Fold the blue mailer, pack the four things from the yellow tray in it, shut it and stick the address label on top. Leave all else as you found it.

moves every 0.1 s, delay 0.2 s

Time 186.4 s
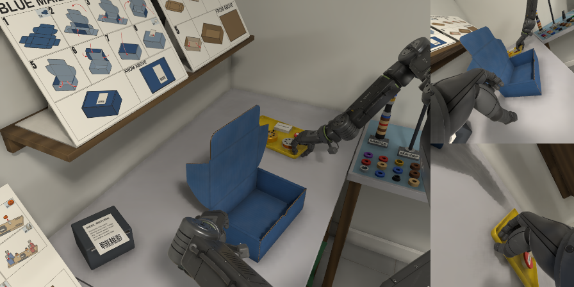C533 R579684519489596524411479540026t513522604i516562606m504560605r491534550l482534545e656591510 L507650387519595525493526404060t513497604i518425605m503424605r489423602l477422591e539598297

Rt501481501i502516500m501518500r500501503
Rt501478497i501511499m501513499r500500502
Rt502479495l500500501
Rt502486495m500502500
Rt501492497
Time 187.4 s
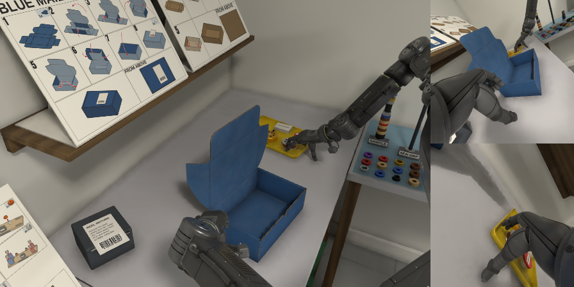C533 R579681519489596524411480541081t514484601i520587605m505587605r492534555l482533550e657589509 L507650387519595525493526404060t513497604i518425605m503424605r489423602l477422591e539598297

R496482518493508498500
R494486523491510497500
R493489527490511497500
R492492529489512497500
R492494530489513497500
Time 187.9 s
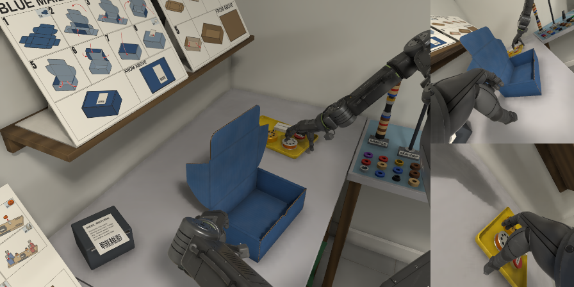C533 R578675525493598517415486551081t513491604i520587605m505587605r492534555l482533550e658585509 L507650387519595525493526404060t513497604i518425605m503424605r489423602l477422591e539598297

R492496528489513497500
R493500525490511497500
R495502518492509498500
R498502511
R499500504
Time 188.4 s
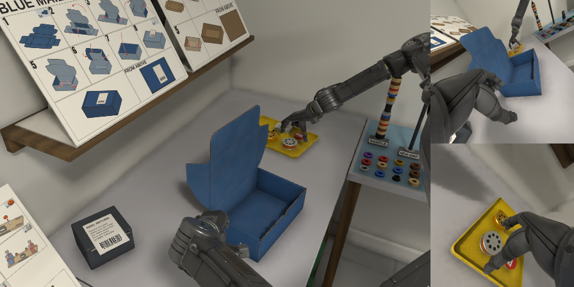C533 R575674536500600502425499566081t513491604i520587605m505587605r492534555l482533550e655589510 L507650387519595525493526404060t513497604i518425605m503424605r489423602l477422591e539598297

hold
hold
hold
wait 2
R501500500
hold
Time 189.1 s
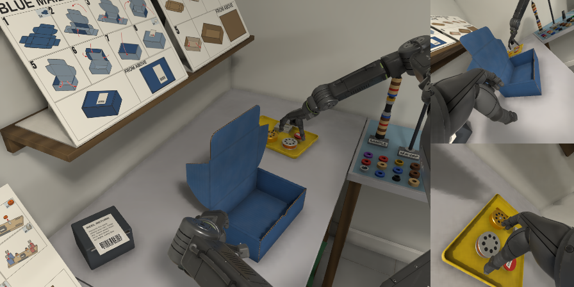C533 R574674538500600500426500568081t513491604i520587605m505587605r492534555l482533550e654589510 L507650387519595525493526404060t513497604i518425605m503424605r489423602l477422591e539598297

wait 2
R501509496t500503501i500496501m500498500
R501518494t500505501i500494501m500496500
R501522494m500496500
R500519496t500504500i500497500m500496500
R500515498t500504500i500497500m500495500
R500512498
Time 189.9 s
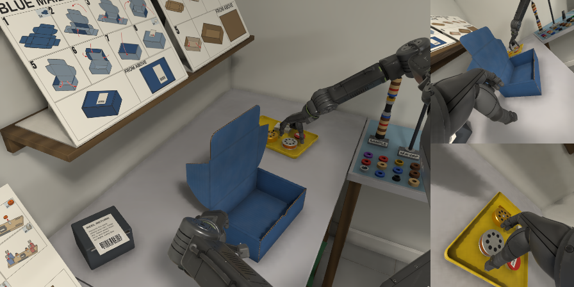C533 R574680537500600500426500567073t513497605i519581606m505583605r492534555l482533550e653593510 L507650387519595525493526404060t513497604i518425605m503424605r489423602l477422591e539598297

Rt500504500i501497500m500495500
R501504499m500495500
R501501499t500503500i500498500m500495500
Rt500503500i500498500m500495500
Rt500503500m500495500
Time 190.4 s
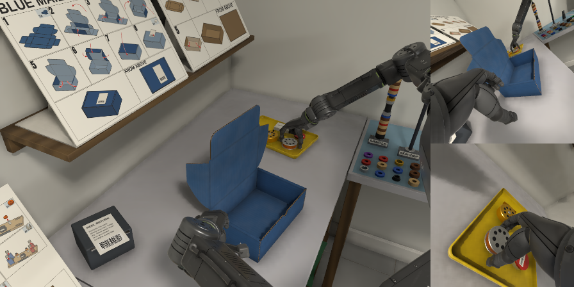C533 R574683537500600500426500568062t513502605i520577606m505576605r492534555l482533550e652595510 L507650387519595525493526404060t513497604i518425605m503424605r489423602l477422591e539598297

Rt500503500i500498500m500495500
Rt500503500i500498500m500495500
Rt500503500m500495500
Rt500503500i500498500m500495500
Rt500498500i500498500m500499500
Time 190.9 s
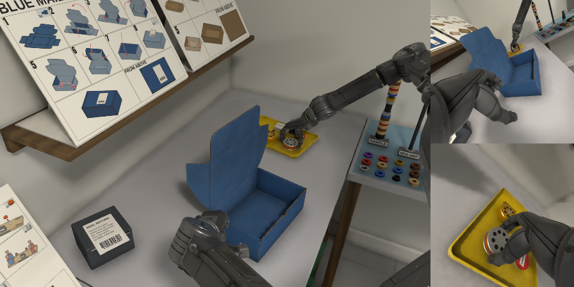C533 R574683536500600500426500568053t513506605i520574606m505569606r492534555l482533550e652595510 L507650387519595525493526404060t513497604i518425605m503424605r489423602l477422591e539598297

hold
Ri500497500
hold
R500499499500499500500t500499500
Ri500497500
Rt500499500
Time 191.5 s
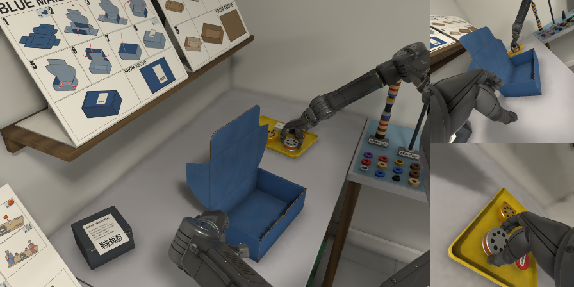C533 R574683536500600500426500568052t513504605i520570606m505568606r492534555l482533550e652595510 L507650387519595525493526404060t513497604i518425605m503424605r489423602l477422591e539598297

Rt500499500i500496500
Ri500495500
Rt500499500i500495500
Rt500501500i500499499m500498499
Rt500509500i500498499m500495499r500500499l500500499
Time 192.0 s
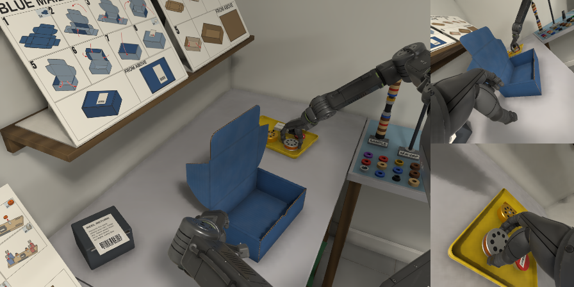C533 R574683536500600500426500567052t512502605i520565606m505567606r492534555l482533550e652595510 L507650387519595525493526404060t513497604i518425605m503424605r489423602l477422591e539598297

Rt501515500i499495499m500493499r500500497l500500498
Rt501515500i499493499m500494499
R500496496t501515499i499490499m500492498l501500498
R497483486501496500500r500500498l501500498
R493468473501492500500r500500498
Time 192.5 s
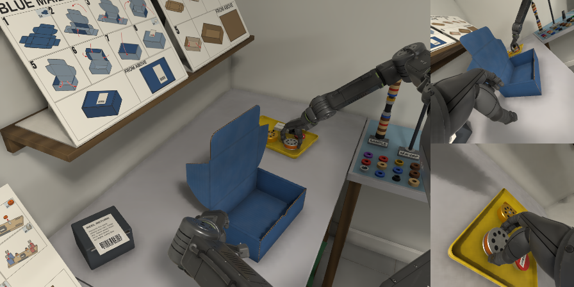C533 R574683536500600500426500567046t513506605i520565605m505564605r492533553l482533548e652595510 L507650387519595525493526404060t513497604i518425605m503424605r489423602l477422591e539598297

R489461456500486500500r500500498l500500498
R485463441500482500500
R482469430500479500500r500500498l500500498
R480473423500477500500
R479476420499475500500
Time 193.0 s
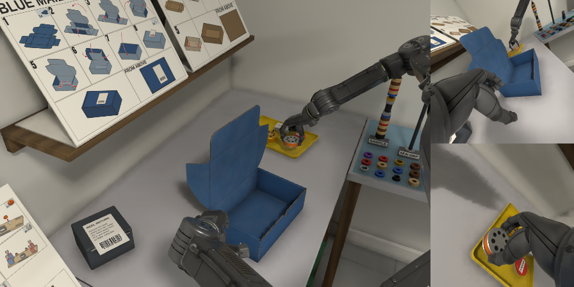C533 R570671520500600501415500553045t513506605i520564605m505563605r492533550l482533545e655589510 L507650387519595525493526404060t513497604i518425605m503424605r489423602l477422591e539598297

R478478418499474500500
R478479417499474500500r500501499l500501499
R477480417499474500500
R477483417499474500500
R475486418500474500500e459540498
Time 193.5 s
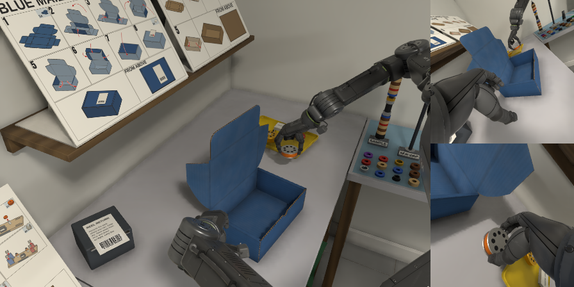C533 R561663489500600501403500523045t513506605i520565605m505563605r492534548l482534544e650594510 L507650387519595525493526404060t513497604i518425605m503424605r489423602l477422591e539598297

R474491418500474500500r500501499l500501499e451542495
R473494418500474500500
R474501421500474500500
R475508427499476500500
R479520438499480500500r499501499
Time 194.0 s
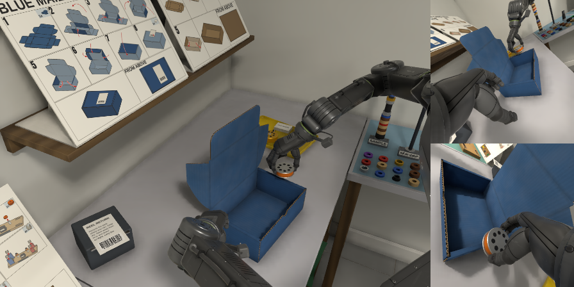C533 R550660455500600501401501485045t513506605i520565605m505563605r492535547l482535543e632610508 L507650387519595525493526404060t513497604i518425605m503424605r489423602l477422591e539598297

R484531451499484500500
R490542466500489500500
R494550479500493501500
R498550490
R500545496
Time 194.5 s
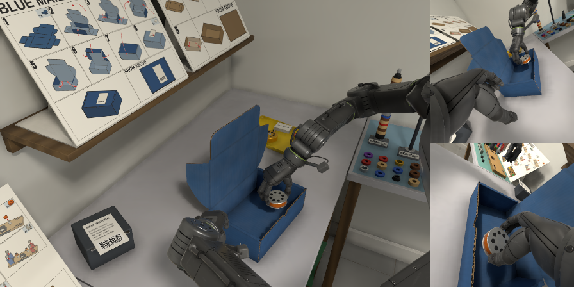C533 R544672439501600501406501467045t513506605i520565605m505563605r491536547l482535543e619624500 L507651387519595525493526404060t513497604i518425605m503424605r489423602l477422591e539598297

R502531500
R502517500
hold
hold
hold
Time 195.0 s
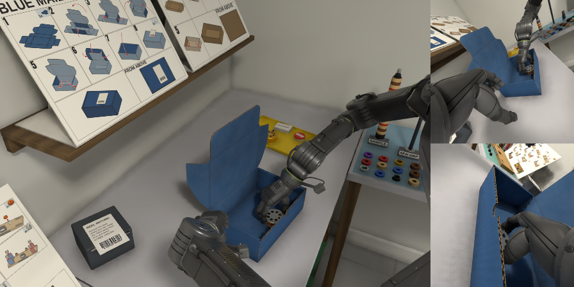C533 R544683438500600501406500466045t513506605i520564605m505563605r491536547l482535543e620629497 L507650387519595525493526404060t513497604i518425605m503424605r489423602l477422591e539598297

hold
hold
R501500501
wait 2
R501501501t500507500i499496499m500497499
Rt500499500i500499500m500499500
Ri500501500m500501500
Rt500499500i500502500m500502500
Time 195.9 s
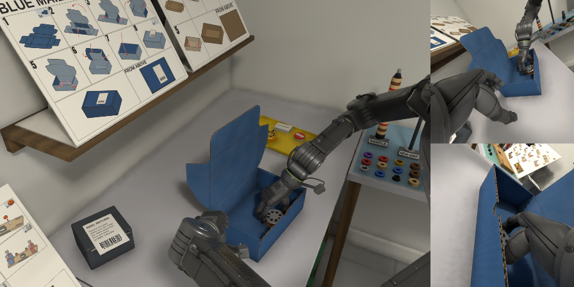C533 R544684438500600501406500466047t513505605i520565605m505564605r491536547l482535543e620629497 L507650387519595525493526404060t513497604i518425605m503424605r489423602l477422591e539598297

Rt500499500i500502500m500503500
Rt500498500i500503500m500503500
Rt500492500i500512500m500512500r500500502l500499503
Rt500488499i500516500m500517500r500499503
Rt500488498i500516499m500520500r500498506l501498505
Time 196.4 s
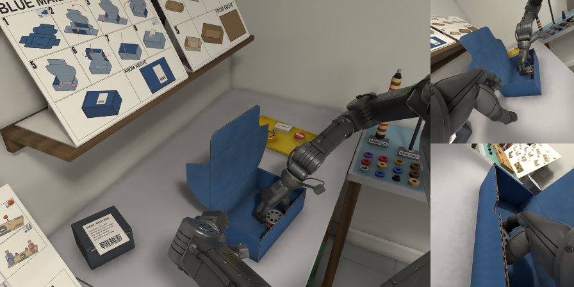C533 R544684438500600501406500466063t512499605i520574606m505573605r491535548l482534544e620629497 L507650387519595525493526404060t513497604i518425605m503424605r489423602l477422591e539598297

Rt500493499m500513500l500500503
Ri500506499l500500503
Rr500500502
hold
Rr500500502l501500501
hold
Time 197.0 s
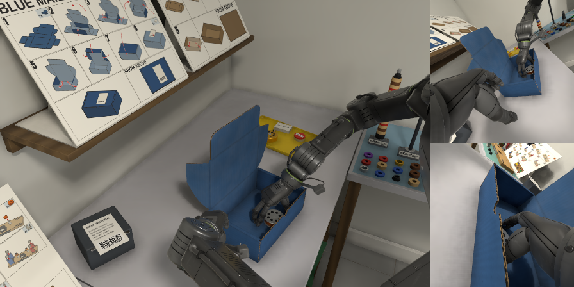C533 R544684438500600501406500466081t512489603i520589604m505589605r491534555l482533549e620629497 L507651387519595525493526404060t513497604i518425605m503424605r489423602l477422591e539598297

hold
Rl500499501
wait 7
R501486500
R501463501e494483509
R504445506500501500500
R509441515
R517450527500503500500
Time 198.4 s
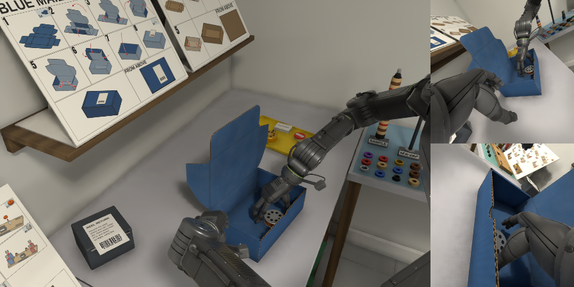C533 R544676439500600501406500466081t512489603i520589604m505589605r491534555l482532550e619625499 L507651387519595525493526404060t513497604i518425605m503424605r489423602l477422591e539598297

R524462538500504499500
R530474550500505499500
R536485560500506499500
R539493567500507500500
R538497571500509500500
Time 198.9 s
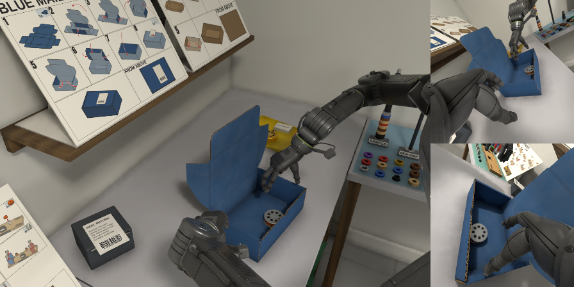C533 R552661453500600501404500471081t512489603i520589604m505589605r491534555l482532550e632610508 L507651387520595525493527404060t513497604i518425605m503424605r489423602l477422591e539598297

R533499573500512500500
R526500574500515500500
R517500576500518500500
R508500578500521500500
R500500580500524500500
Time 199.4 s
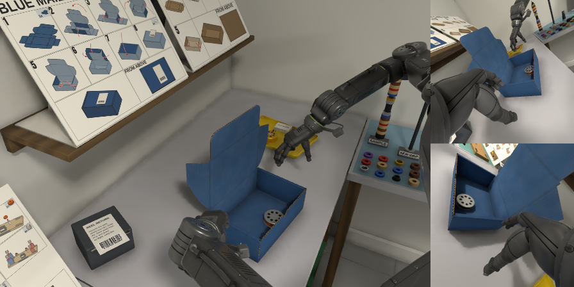C533 R564661482500600500401500487081t512489603i520589604m505589605r491534555l482532550e653591510 L507650387519595525493526404060t513497604i518425605m503424605r489423602l477422591e539599297

R494501581501527500500
R490501581501529500500
R488501581501529500500
R487501581501529500500
R487502580501529500500
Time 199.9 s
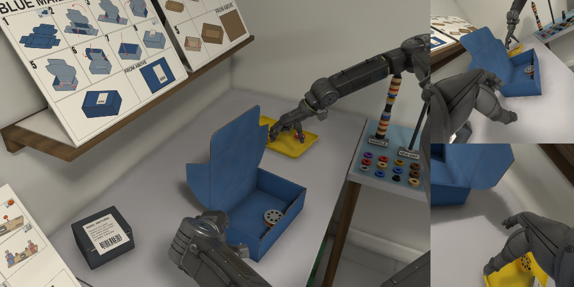C533 R562662513500600500402500522081t512489603i520589604m505589605r491534555l482532550e654589510 L507650387519595525493526404060t513497604i518425605m503424605r489423602l477422591e539599297

R487504576501528500500
R489508570501526500500
R491514558501522500500
R493522544501517500500e475523499
R495523528501511500500e478518499
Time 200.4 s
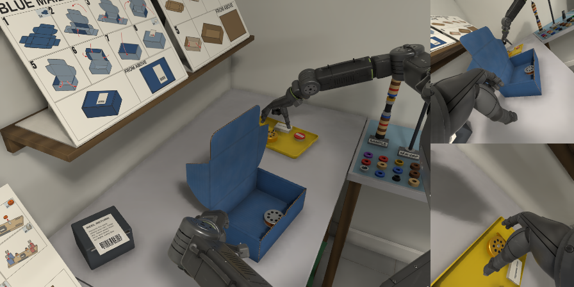C533 R557664543500600499416501555081t512489603i520589604m505589605r491534555l482532550e646597511 L507650387519595525493526404060t513497604i518425605m503424605r489423602l477422591e539598297

R497517514
R499508505501503500500
hold
hold
hold
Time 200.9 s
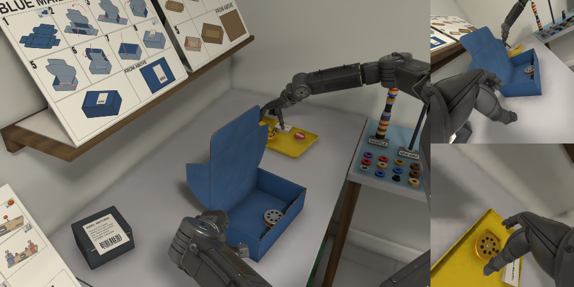C533 R556670550500600499422501563081t512489603i520589604m505589605r491534555l482532550e641601511 L507650387519595525493526404060t513497604i518425605m503424605r489423602l477422591e539598297

hold
hold
R499499498
R499499497
hold
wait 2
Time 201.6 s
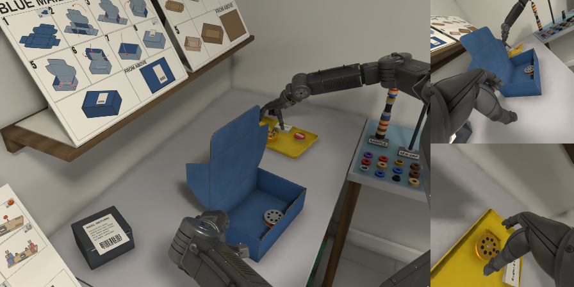C533 R556670550500600500422500563081t512489603i520589604m505589605r491534555l482532550e641601511 L507650387519595525493526404060t513497604i518425605m503424605r489423602l477422591e539598297

hold
R501507499
R501516499
R501523499
R501525499
R502523499
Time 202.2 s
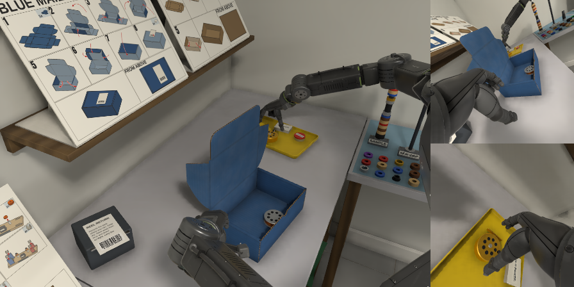C533 R556674550500600500422500563081t512489603i520589604m505589605r491534555l482532550e640603510 L507650387519595525493526404060t513497604i518425605m503424605r489423602l477422591e539598297

R502518499
R501514499
R500512499
hold
R501504499
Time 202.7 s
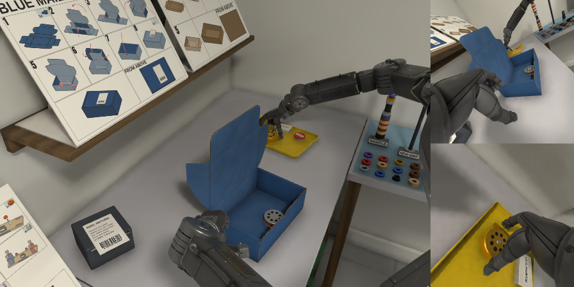C533 R556681550500600500422501563081t512489603i520589604m505589605r491534555l482532550e638607509 L507650387519595525493526404060t513497604i518425605m503424605r489423602l477422591e539598297

hold
hold
hold
R500499500t500503501i500498501m500497500
R500499500501500501500t500505501i500495501m500495500
Rm500495500
